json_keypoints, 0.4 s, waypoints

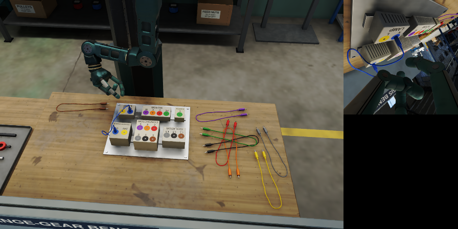R 96 -175 963, 82 38 -44, 14 61 78, 30, tips 0 30 107, 17 10 152, -18 10 152. Base. Camera 969 -312 1866, -58 27 -77, 42 91 0
{"arm": {"points": [-1.6, -220.4, 1016.1, 92.7, -190.4, 943.7, 99.8, -160.1, 982.7], "thumb": [0.0, 29.6, 106.6], "index": [17.1, 9.8, 152.2], "middle": [-17.7, 10.2, 152.5]}, "base": [0.0, 0.0, 0.000]}

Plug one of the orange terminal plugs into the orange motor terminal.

{"arm": {"points": [-1.4, -220.5, 1016.0, 92.8, -190.3, 943.8, 99.9, -160.4, 982.4], "thumb": [0.0, 29.6, 105.9], "index": [16.9, 9.9, 152.2], "middle": [-17.5, 10.3, 152.5]}, "base": [-26.2, 0.0, 0.000]}
